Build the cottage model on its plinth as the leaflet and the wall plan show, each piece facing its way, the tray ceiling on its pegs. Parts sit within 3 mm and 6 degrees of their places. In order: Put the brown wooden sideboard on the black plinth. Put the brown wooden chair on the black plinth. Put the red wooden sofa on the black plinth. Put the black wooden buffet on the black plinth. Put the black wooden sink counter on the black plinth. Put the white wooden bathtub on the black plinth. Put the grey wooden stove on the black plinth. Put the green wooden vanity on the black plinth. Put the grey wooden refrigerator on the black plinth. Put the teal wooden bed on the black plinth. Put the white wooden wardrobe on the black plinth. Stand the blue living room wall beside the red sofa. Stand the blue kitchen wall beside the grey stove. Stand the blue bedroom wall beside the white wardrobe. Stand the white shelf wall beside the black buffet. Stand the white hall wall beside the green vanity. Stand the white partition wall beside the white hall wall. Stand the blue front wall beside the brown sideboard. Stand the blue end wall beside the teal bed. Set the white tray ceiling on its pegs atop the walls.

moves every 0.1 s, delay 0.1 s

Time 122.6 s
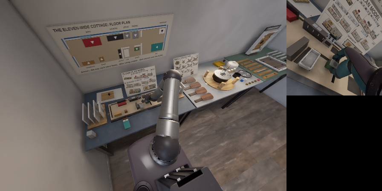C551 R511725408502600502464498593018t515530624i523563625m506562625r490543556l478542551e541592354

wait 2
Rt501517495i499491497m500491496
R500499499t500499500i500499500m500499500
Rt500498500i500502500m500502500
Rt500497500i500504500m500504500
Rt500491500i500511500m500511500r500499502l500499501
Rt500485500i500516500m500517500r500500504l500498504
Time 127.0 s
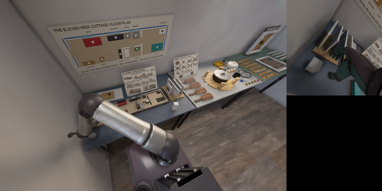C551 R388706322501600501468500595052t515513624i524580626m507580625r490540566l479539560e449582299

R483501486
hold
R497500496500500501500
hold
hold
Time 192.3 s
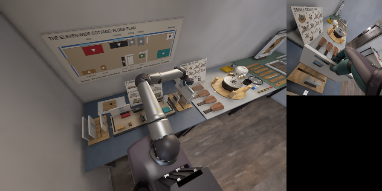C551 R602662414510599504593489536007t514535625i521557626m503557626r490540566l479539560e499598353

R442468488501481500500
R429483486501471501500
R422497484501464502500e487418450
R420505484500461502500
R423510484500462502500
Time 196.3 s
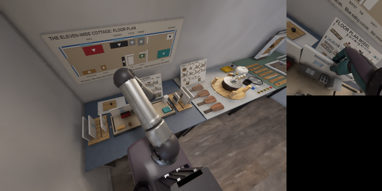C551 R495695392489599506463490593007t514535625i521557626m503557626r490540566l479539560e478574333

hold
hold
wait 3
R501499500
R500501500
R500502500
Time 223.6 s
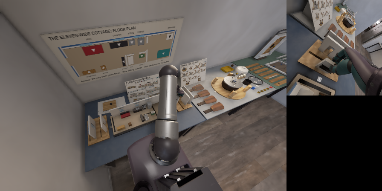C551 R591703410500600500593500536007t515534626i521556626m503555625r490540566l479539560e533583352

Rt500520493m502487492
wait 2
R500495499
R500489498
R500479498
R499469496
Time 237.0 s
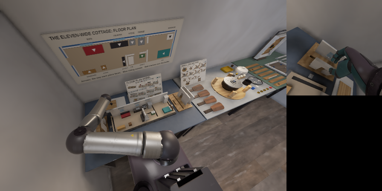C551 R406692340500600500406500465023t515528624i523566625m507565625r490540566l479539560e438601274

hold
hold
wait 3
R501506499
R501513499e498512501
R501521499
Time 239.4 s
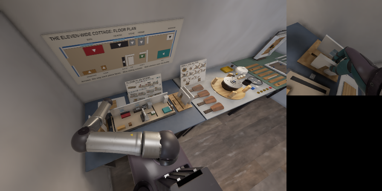C551 R405703340500600500407500464008t515534626i521558626m504557626r490540566l479539560e437609277

Rt501519494i500490497
Rt501521493
Rt500523492
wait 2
R502494499
R502488499
R501476500e501489494
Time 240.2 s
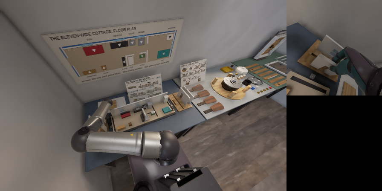C551 R406703339500600500406500465007t515535626i522557627m504557626r490540566l479539560e437609277

R501463500e502482492
R501445500e504471489
R502431499e507461487
R503421500e509456487
R507419501e511456489
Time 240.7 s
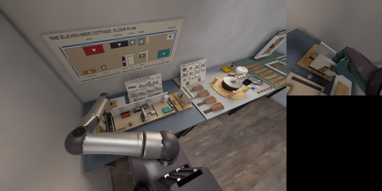C551 R406684340500600500406500465007t515535626i522557627m504557627r490540566l479539560e438600273

R519425506500501500500e512459494
R533435511499504499500e512464499
R552449518499512499500e512469502
R566462523498522499500e511473505
R577476526498530499500e509479507
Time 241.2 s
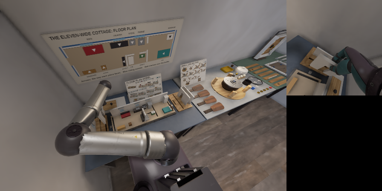C551 R419657345500600500403500474007t515535626i522557627m504557627r490540566l479539560e444581271

R581485528497535499500e507484511
R583492529497537499500e505489516
R584494529497537499500e504492521
R584495529498537499500e505494526
R585495529498538499500e506495531
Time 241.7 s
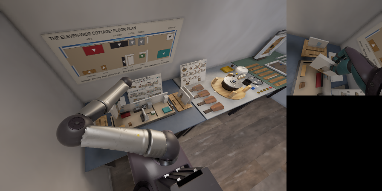C551 R450653356500600496403501523007t515535626i522557627m504557627r490540566l479539560e446576278

R585495529498538500500e507497536
R585495528497538500500e508498540
R585495529498538501500e510499544
R585495528498538501500e513500547
R585496528498538501500e516501550
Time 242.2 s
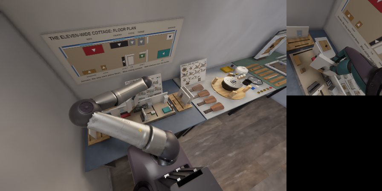C551 R480651366496600493423501564007t515535626i522557627m504557627r490540566l479539560e449575290

R584500528498537501500e519504553
R580510527498532501500e522508557
R573521524499525501500e525514559
R558537519500516500500e525523557
R542551513e520529550
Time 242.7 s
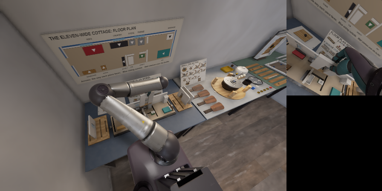C551 R512656377491599494460502592007t515535626i522557627m504557627r490540566l479539560e458579316

R525565507e514537542
R513574503e510543535
R505572500e506544527
R502564499500500500500e504541521
R501548498
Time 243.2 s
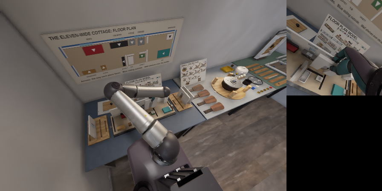C551 R518683379491599494463503593007t515535626i522557627m504557627r490540566l479539560e463594330

R501534498
R501519498
hold
hold
hold
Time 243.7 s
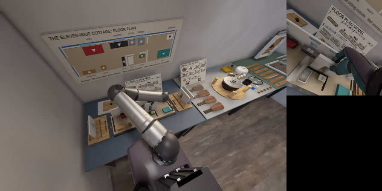C551 R519692379491599494463503593007t515535626i522557627m504557627r490540566l479539560e463600333

hold
R499501496502501500500
R498503492503502500500
R497505488504503500500
R498506486504503500500
R498506488504502500500
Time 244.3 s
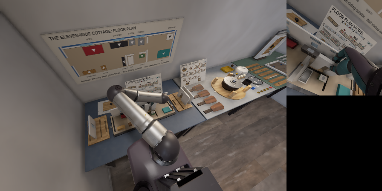C551 R518693378491600496464500593007t515535626i522557627m504557627r490540566l479539560e462600332

R499505490504502500500
R499503493
hold
hold
hold
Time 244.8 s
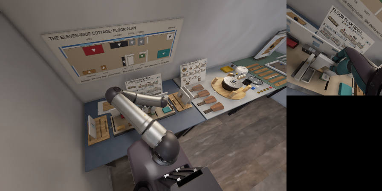C551 R517695374492600501467496594007t515535626i522557627m504557627r490540566l479539560e460602330

hold
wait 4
R502501499
R502503499
R502504499
R501504500
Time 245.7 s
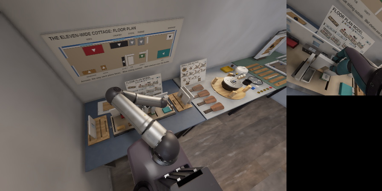C551 R517695374491600501467496594007t515535626i522557627m504557627r490540566l479539560e461602330

R501503500
R501503500
R501502499
hold
hold
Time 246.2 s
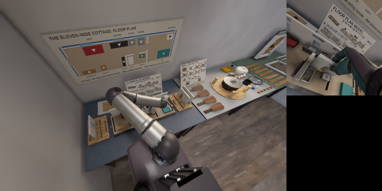C551 R517697374491600501467496594007t515535626i522557627m504557627r490540566l479539560e461603331

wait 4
R503500500499500501500
R505500501
R504501501500500500500
R501502500501500498500
R497503498501499496500
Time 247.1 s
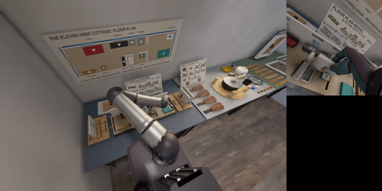C551 R518697374491600501467496594007t515535626i522557627m504557627r490540566l479539560e462603332

R495504497502500495500
R493505496502500495500
R492506496502500495500
R494505496
R496504498
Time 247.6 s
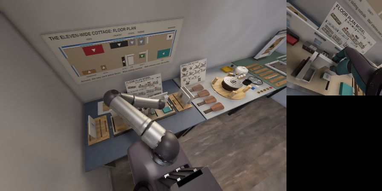C551 R515700374498600503466497594007t515535626i522557627m504557627r490540566l479539560e457605326

hold
hold
hold
Rt498504499i499493498m500493497
R501500499t499501499i500497499m500498499
R501499499t500499500i500501500m500501500
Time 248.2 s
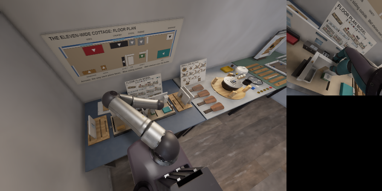C551 R515700374499600503466497594008t515534626i522556626m504556626r490540566l479539560e456605326

Rt500499499i500504500m500504500
Rt501497499i500506500m500506500
R501498499t501492499i500511499m500510499
Rt500495499i501507499m501506499
R501497499m502503499
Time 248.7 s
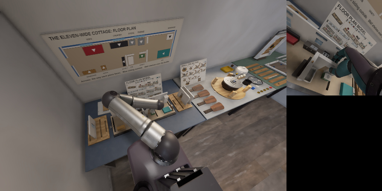C551 R515700373499600503466497594022t515528625i522565626m504565626r490540566l479539560e456605326

R501492499t500501500i501500500
R502485499i501499500
R505475501500502500500e500484495
R510468504500505500500t500501500
R523471511500511500500
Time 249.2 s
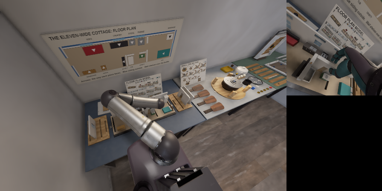C551 R515695373499600503467497594023t515527625i524566625m506566625r490540566l479539560e456602325

R538478518501517500500
R554489526501524500500
R565495532501528500500e529501532
R570500535501531500500e532505534
R573501535501532500500e535505534
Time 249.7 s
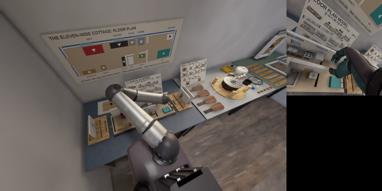C551 R535688384500600504497496600023t515528625i524566625m506566625r490540566l479539560e465597333

R574501536501533500500e536504532
R575502536501533500500
R575502536501534499500
R574502536501534499500
R574501537501533499500
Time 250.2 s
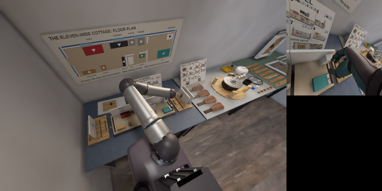C551 R561689396501600504537496593023t515528625i524566625m506566625r490540566l479539560e477598343

R573501536501533499500
R569501535501531498500e554495521
R565500533502529498500e549502518
R561499532502527498500e540518516
R560499531502526498500e533540516
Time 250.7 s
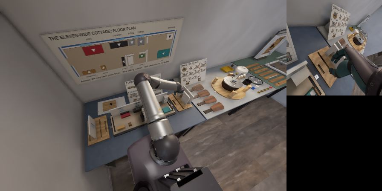C551 R588690410503600503572495569023t515528625i524566625m506566625r490540566l479539560e498596353

R558500530501526498500
R553501527501525498500
R546502522501522499500
R534503515501517499500
R522504509500511499500
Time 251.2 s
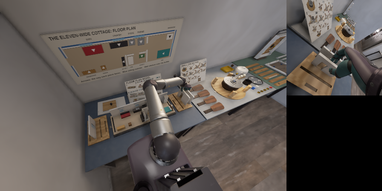C551 R611691421506600503591494540023t515528625i524566625m506566625r490540566l479539560e513617358

R511503504500506499500
hold
hold
R501500499
hold
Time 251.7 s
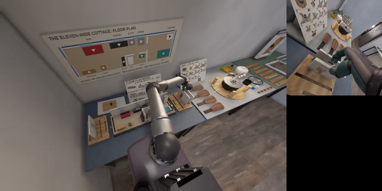C551 R613692423507600502593493536023t515528625i524566625m506566625r490540566l479539560e516621358

R500499499
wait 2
R498498498
hold
R498498498
hold
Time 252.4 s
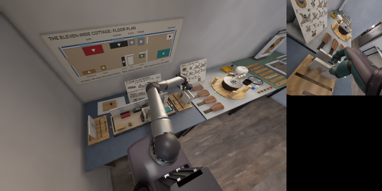C551 R613692423507600502593493535023t515528625i524566625m506566625r490540566l479539560e515620358

R499499499
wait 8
R500500498
hold
hold
R500499499
hold
hold
R500506499
R501513498
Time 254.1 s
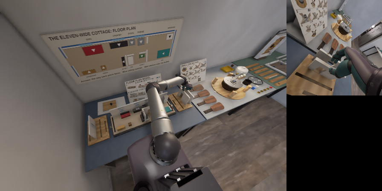C551 R613692423507600502593493536023t515528625i524566625m506566625r490540566l479539560e515620358

R501521498e504516499
R501525498501500501500e505518499
R500524499
R499519499
R499512499500500500500
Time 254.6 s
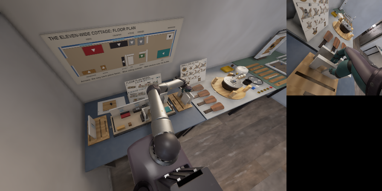C551 R613700423506600503593493535023t515528625i524566625m506566625r490540566l479539560e517625358

hold
hold
hold
hold
Rt501511500i498494500m498492500
hold
